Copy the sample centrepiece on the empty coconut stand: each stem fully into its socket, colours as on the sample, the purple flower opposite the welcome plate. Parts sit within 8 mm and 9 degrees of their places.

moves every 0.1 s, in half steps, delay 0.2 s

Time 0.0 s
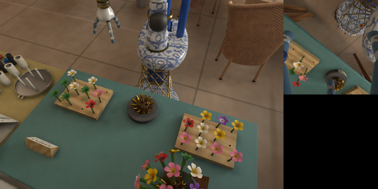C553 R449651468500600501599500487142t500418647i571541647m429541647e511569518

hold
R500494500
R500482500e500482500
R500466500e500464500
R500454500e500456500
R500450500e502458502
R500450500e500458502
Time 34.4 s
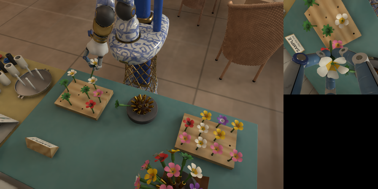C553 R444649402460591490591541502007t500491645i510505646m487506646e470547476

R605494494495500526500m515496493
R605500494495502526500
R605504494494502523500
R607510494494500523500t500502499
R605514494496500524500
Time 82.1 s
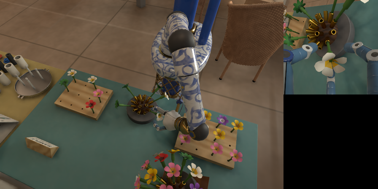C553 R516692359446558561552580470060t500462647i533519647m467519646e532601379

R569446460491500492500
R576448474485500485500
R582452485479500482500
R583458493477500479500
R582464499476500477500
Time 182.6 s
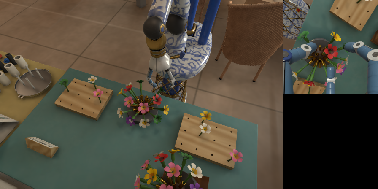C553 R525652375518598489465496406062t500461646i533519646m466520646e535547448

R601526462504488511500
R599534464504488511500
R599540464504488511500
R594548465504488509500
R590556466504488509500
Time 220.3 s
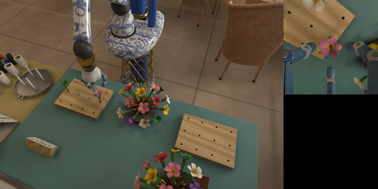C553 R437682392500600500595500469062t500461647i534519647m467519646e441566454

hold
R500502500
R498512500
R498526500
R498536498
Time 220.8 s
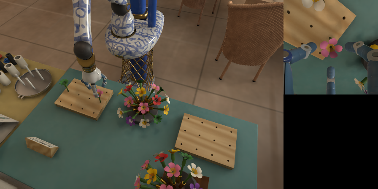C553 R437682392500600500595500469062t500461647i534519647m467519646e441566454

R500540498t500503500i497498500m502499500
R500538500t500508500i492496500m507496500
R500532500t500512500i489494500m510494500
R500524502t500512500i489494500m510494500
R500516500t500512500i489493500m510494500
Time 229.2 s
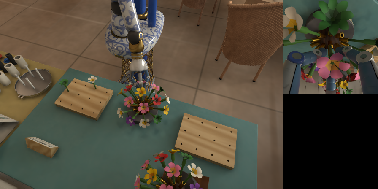C553 R494683397509587452590472468030t500478646i520511646m480512646e467557462

hold
hold
hold
hold
hold
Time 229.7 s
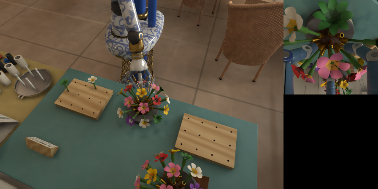C553 R494683397509587452590472468058t500463646i532519646m468518646e467557462

R498486510t500498500i502501500m498501500
R497472516
R495470517
R494478511
R494480509
R494480511
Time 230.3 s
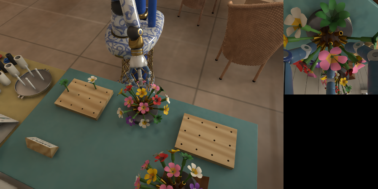C553 R493678400509587452591472468062t500461646i534519646m466519646e469553470

R496482511502500500500
R496482509
R496484509e527492532
R494484511502500500500e540494534
R490480508e546494537
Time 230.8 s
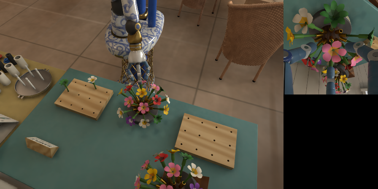C553 R492673402509587452590473467062t500461646i534520646m466519646e473550478

R473474503502502498500e536496535
R454472497506504499500e521496528
R446472496508504500500e506498520
R428474494510506502500
R410476491512506502500
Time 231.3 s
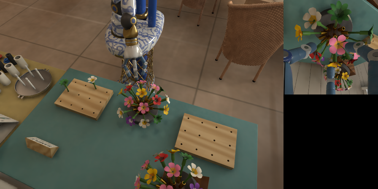C553 R485666404510589455590473466062t500461646i534520646m466519646e480549486

R398480489514506501500
R396486490516508501500
R396492492516508503500
R395496494514506503500
R395502496514506503500
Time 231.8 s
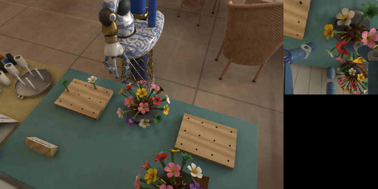C553 R460661402507594466588478457062t500461646i534520646m466519646e479550480

R396506501514508503500
R398508503516508503500
R398512503516508503500
R397516505514508503500
R398520509514506503500
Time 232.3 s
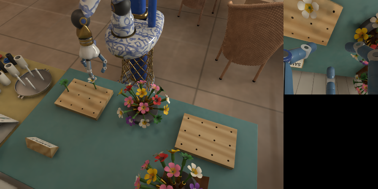C553 R432662402505598479585485449062t500461646i534520646m466519646e477558463

R402524514514506503500
R404528514511508504500
R406532515511508504500
R407538519511506504500
R415546520511506504500
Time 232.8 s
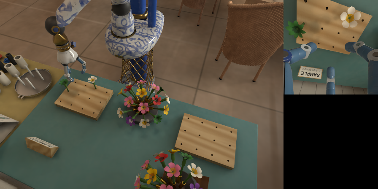C553 R406668406502600491581493442062t500461646i534520646m466519646e465569446

R425550520509506504500
R448544515506504503500
R472532507
R491518502
hold
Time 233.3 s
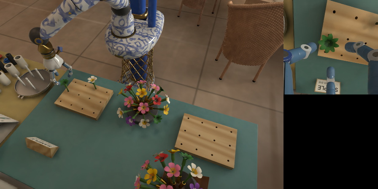C553 R387680411501600500579499439062t500461646i534520646m466519646e453580437

hold
hold
R501512504
R502528509502500500500
R503538507
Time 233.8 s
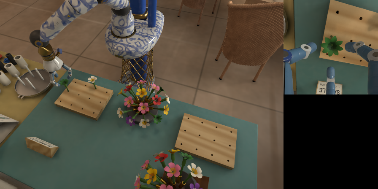C553 R386682411500600499579500439062t500461646i534520646m466519646e453581437

R502540502500500500500t500502500i498499500m502499500
R500536500t500508500i493496500m507496500
R500530498t500511500i490494500m510494500
R500524500t500511500i490494500m510494500
R500516500t500511500i490494500m510494500
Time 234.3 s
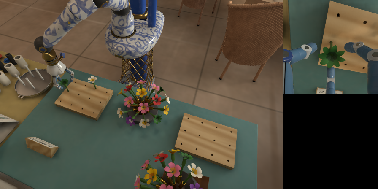C553 R387692412500600500579500439053t500466646i530518646m470517647e451585434

R500510500t500511500i490494500m510494500
R500506500t500511500i490494500m511494500
R500504500t500504500i497498499m504498499
Rt500504498i494497497m506497497
Rt500501500i498499500m502499500
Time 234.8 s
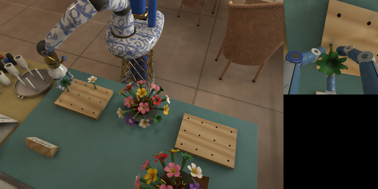C553 R387695412500600500579500439019t500483646i516509647m485509647e451587433

Rt500503501i498499501m503499501
Ri502501501m498501501
Rt500504500
Rt500502499i497498499m503498499
Rt500504498i492495497m508495497
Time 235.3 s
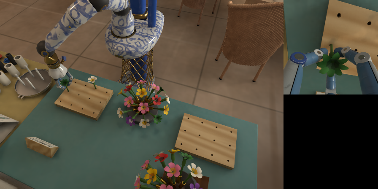C553 R387696412500600500579500439015t500486647i514508646m486508647e451587433

Rt500507496i488493494m513493494
Rt500508496i488494494m513493494
hold
Rt500505497
Ri488495494m512495493
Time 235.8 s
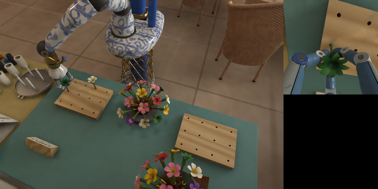C553 R387696412500600500579500439008t500490644i512506645m488506646e451587433

Rt500504498
R500496502
R500486502
R500470502
R500444500e509468518
R502420498500500498500
R514406490501502492500
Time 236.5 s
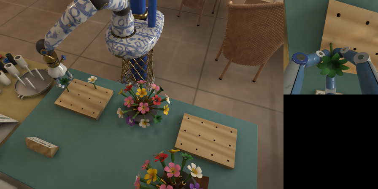C553 R387691412500600500579500439008t500490644i512506645m488506645e452583435

R528404481503504484500
R542418469505506474500
R555436459504508468500
R562458455507510465500
R564474455507510463500
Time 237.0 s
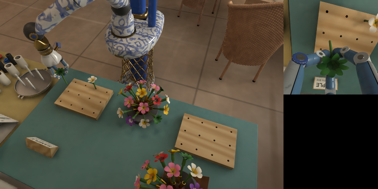C553 R394668407513599501576491436008t500490644i512506645m488505645e453576440

R566488453507510461500i488496494m513497494
R570498454506508460500
R574510453507508461500
R574516453507510463500
R576526455507510463500
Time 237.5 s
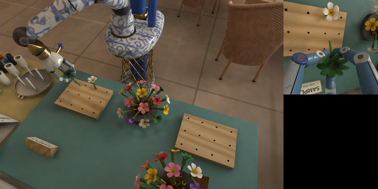C553 R412663395544589505564472428008t500490644i512506645m489505645e448584436

R577532458507508463500
R581540458509506463500
R583546461509506465500
R586552465508508469500
R588556468507506473500
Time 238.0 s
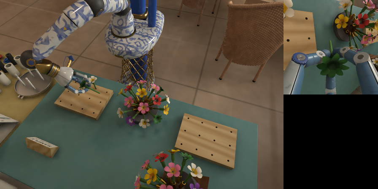C553 R434670383571570508548461421008t500490644i512506645m489505645e444597429

R586558474506504477500t500503499i487497494
R579556482503504482500
R560542493502504488500
R539526499
R518512499
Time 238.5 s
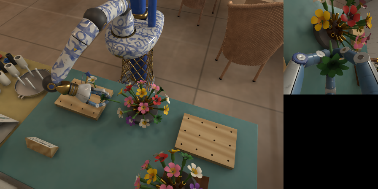C553 R456684377584554509536458417008t500490645i512506645m489505645e448607424

Rm514497494
hold
R500500500
Rm514497493
R503502507499504496500
R506504511497506493500t500502499
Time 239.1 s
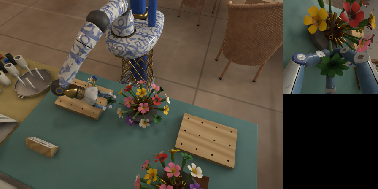C553 R459686377584553509535458416008t500490645i512506645m489506646e449608424

R508506512496506491500
R508506512496506491500
R511506508
R512506502
R513510498
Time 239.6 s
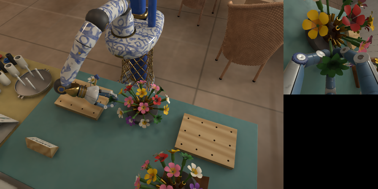C553 R461688379588548502528453416008t500490645i512506645m489505645e449606425

R513512496
R513510496
R515508499
R518510501i486496493
R522512504500502500500
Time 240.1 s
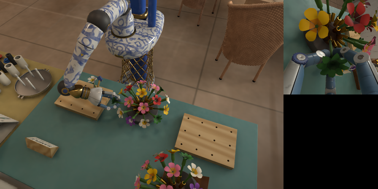C553 R465691378588548503528453416008t500490645i512506645m489505645e450607424

R520512504
R518510503
hold
R508504501
hold
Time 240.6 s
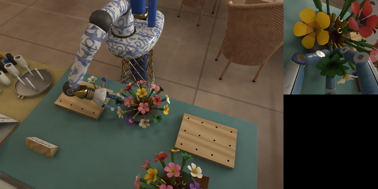C553 R469693379588548502527453416008t500490645i512505645m489505645e452607424

hold
R503506496t500501500i493498497m507499497
R501508494t500500499i499500500m501500500
R503508496t500499500i500501500m499500500
Rt500498500i500501500m498501500
Rt500498500i501501499m498501500
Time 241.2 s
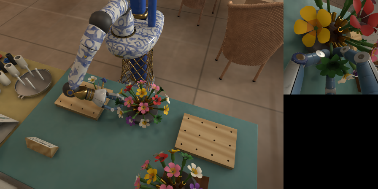C553 R469694378588548502527453416010t500489645i514506646m489505645e452609423

Rt500497500i502501499m497502500
Rt500490501i508505500m492505501
Rt500484501i514509501m487508501
Rt500480501i516511501m484510501
Rt500485501i511508501m487509501
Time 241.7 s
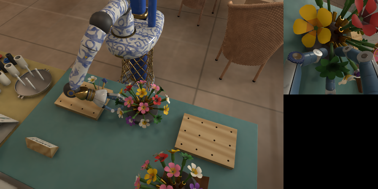C553 R469694379588548502527453416028t500479646i521511645m481510646e452609423

Rt500491501
hold
hold
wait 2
R484492499t500498500i502501500m498501500
R465482500
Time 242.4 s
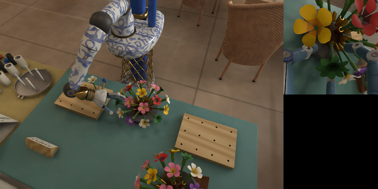C553 R469694378588548502527453416057t500463647i531518646m468518647e452608423

R441466501498498502500t500498500
R426452504497498504500
R428442517491494513500
R440440527484490521500
R453444534481488527500
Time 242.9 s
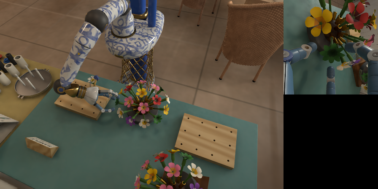C553 R455686379587550502529452417061t500461647i533519646m467519647e446604426

R461450535482486529500
R467456536484484530500
R471462535484482530500
R475466536484482530500
R477470536484482530500
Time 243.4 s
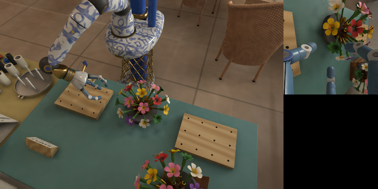C553 R443673388571570501551450430061t500461647i533519646m467519647e452585434

R479474537486480530500
R479478537488480530500
R479482537490478531500
R481486537490478531500
R483492535490478531500
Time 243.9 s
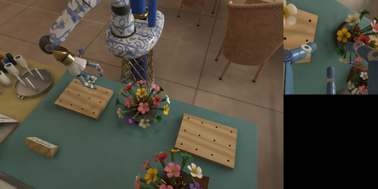C553 R436667398550587500574458448061t500461647i533519646m467519647e461571444

R483498535492478531500
R483502535494478529500
R485508536494478529500
R487520536494478531500
R487532536496478530500
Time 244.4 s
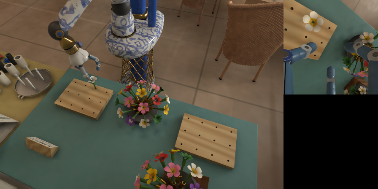C553 R431666408525597500591476467061t500461647i533519646m467519647e469562454

R488550530499480528500
R489562524499482524500
R495556517501488516500
R499540508
R500520502500500502500
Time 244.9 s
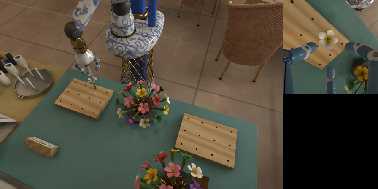C553 R427678416502600500599498486061t500461647i533519646m467519647e474562454

hold
hold
hold
R492514499
R486528497
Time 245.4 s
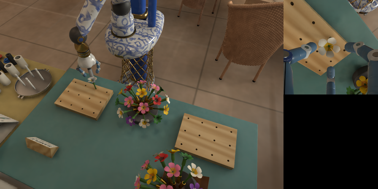C553 R427682417500600500599500486061t500461647i533519646m467519647e474563453

R490536498
R498540500t500503500i498499500m502498500
R500536502t500509500i493496500m507496500
R500532500t500512500i490494500m511494500
R500524500t500512500i490494500m511494500
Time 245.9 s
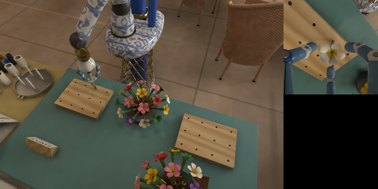C553 R425690416500600500599500486059t500463647i532519646m467519647e471568447

R500516500t500513500i490494500m511494500
R500510500t500513500i490494500m511494500
R500506500t500512500i490494500m511494500
Rt500506500i491495500m505497500
Rt500503500i496497500m505497500
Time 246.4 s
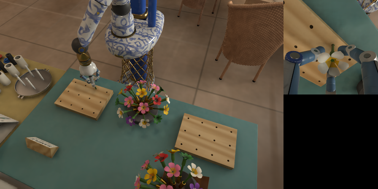C553 R425695416500600500599500486022t500483647i518510647m483510647e470570444

Rt500504500i499500500m501499500
Rt500503499i497498498m504498498
Rt500506497i491495496m509495495
Rt500507496i489494494m511494494
Rt500506497i490495495m510495495
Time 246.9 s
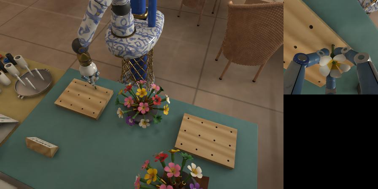C553 R425696416500600500599500486011t500489647i513507647m488507647e470570444

Rt500504498
hold
Rt500502499m510497495
hold
R498498502
R498486502
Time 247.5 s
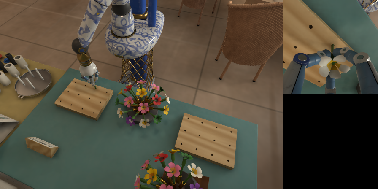C553 R425696416500600500599500486008t500491645i512506646m488506646e469570444

R500470500i490497496
R500444500500500502500t500504498i489496494m512496494
R500426498499498506500t500503498i490497495m511497495
R505436493495494517500i489497495
R514458488493488527500i488497494m513497494
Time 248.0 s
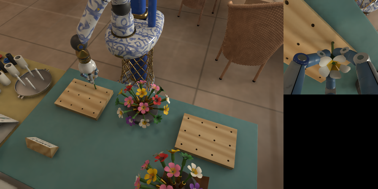C553 R425687416499600499599501486007t500491645i512506646m488506646e473565451

R524482490492486533500t500504498i487496493m514497493
R531500496491484535500i486496493m515497493e587510525
R540512502493484535500i487497494m514497493
R548518507495484536500
R556522515496482534500t500502499i488498495m512498494e619546529
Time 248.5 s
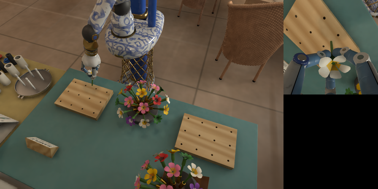C553 R429680414474596491597526497007t500492645i512506645m488505646e492564460

R563524520498480534500t500501500i490498496m511499495e629560541
R573524524500480535500t500500501i490499496m511499496e630570557
R580526529502480531500i489498495m512499495e630584578
R585526535503478529500t500501500i488498495e623594601
R588526539503476529500
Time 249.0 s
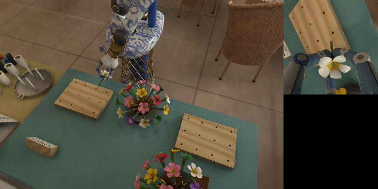C553 R445685419447583482583555513008t500491646i512506646m488506646e525580473

R573520532502480521500
R537510517502490511500t500502499m513498494
Ri486497494m514498494
R500500500t500501499i488498495m512498495
Ri489499495m511499495
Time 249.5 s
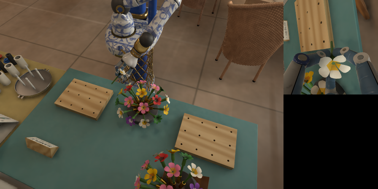C553 R461689425436572474568569525008t500491646i512506646m488506646e542597494

hold
Rm512498495
R499492494501500496500i488498495
R498482489502498490500
R497468481505496483500
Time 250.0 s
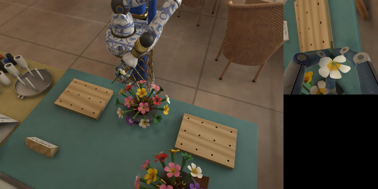C553 R461689425437573474568569525008t500491645i512506646m488506646e541596494

R497454473509496475500
R496446469512496470500
R498444469512494468500e414408471
R501444474512492468500e414422482
R504446476512490468500e417434486
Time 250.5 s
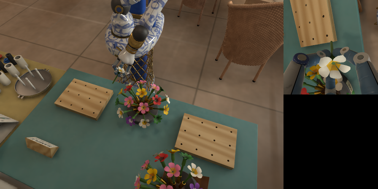C553 R461679419455586478580550532008t500491645i512506646m488506646e523572485

R508452479512488468500e431452487
R513456484514486468500t500502499i486498494m514498493e439462486
R520460490514486468500t500503499i485497493m515497493
R522464492514484468500
R529472497512482470500m515498493
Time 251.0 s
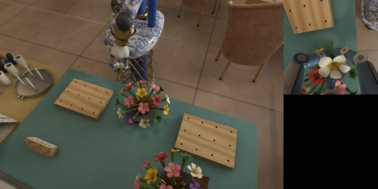C553 R465666414485598487587520546008t500491645i512506646m488506646e504559482

R536478503512480472500
R543484508510476471500
R551490512507474473500i485498493
R558500517505474474500
R567510521500472478500
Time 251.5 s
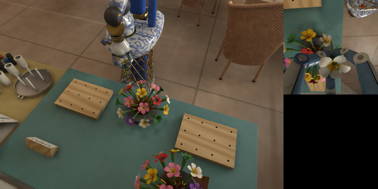C553 R475660415513599497578492562007t500492645i512506646m488506646e492553481

R573520522493470482500
R576528520486472487500
R576534517481474494500
R571538511475476501500
R562540508470480507500t500501499
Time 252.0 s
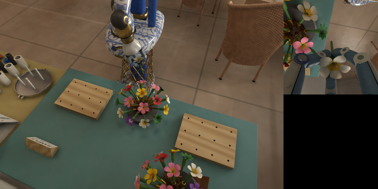C553 R495665420529596497557485581007t500492645i512506646m488506646e489552483

R552538504467486512500
R541534498466490516500
R534530494468494518500
R528528493468498520500
R522526494467500522500
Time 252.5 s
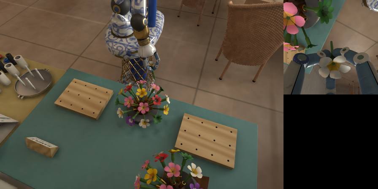C553 R509675420522595476543513589007t500491645i512506646m488506646e493552487

R512524492469502525500e494504477
R508520491469504525500e498508467
R508516491469506523500
R509516494471506523500t500501500i486498494m514498494
R505518495471508523500t500502499i485497493m515498493
